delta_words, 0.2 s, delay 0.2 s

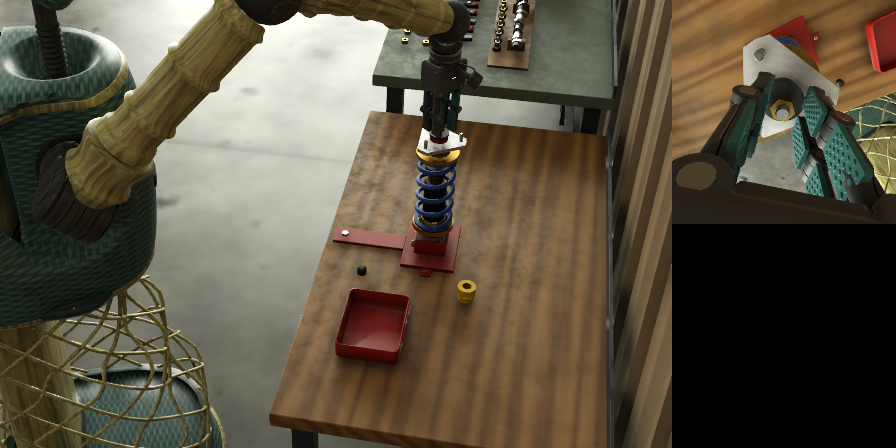R 211 1146 1762, -1 100 0, -80 -1 -60, 29. Base. Camera 1490, 0 63 78, 100 0 0

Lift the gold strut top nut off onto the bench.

R right 0 cw 46 B500500500
